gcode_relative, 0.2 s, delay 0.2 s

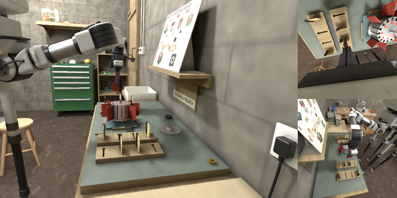R 624 294 218, -4 -6 -100, 10 -99 6, 2. Base. Camera 632 -762 377, 17 96 -24, 99 -16 3

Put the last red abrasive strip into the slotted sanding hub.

G91 G1 X4.3 Y-29.5 Z-0.3 A-0.6 B1.1 C-23.0 S0.2
